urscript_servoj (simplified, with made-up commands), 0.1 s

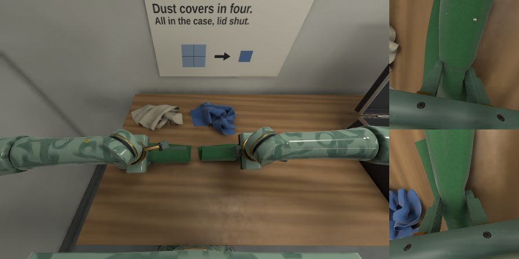R joints 79 46 -100 128 67 -95 29, 432 -168 30, 41 0 -91, -91 0 -41, 37. L joints 71 48 -91 131 69 -102 28, 419 171 32, 40 1 -92, -92 -1 -40, 37. Torso joints 289. Base. Head 0 52. Camera 160 0 517, 62 0 -78, 0 -100 0
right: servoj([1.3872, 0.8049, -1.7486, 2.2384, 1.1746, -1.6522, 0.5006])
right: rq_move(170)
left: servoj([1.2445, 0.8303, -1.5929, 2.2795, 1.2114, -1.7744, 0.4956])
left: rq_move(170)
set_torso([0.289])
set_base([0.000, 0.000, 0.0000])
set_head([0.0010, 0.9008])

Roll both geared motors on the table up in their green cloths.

right: servoj([1.4476, 0.7813, -1.7178, 2.1320, 1.4229, -1.6148, 0.3616])
right: rq_move(183)
left: servoj([1.3073, 0.8038, -1.5616, 2.1694, 1.4567, -1.7538, 0.3830])
left: rq_move(183)
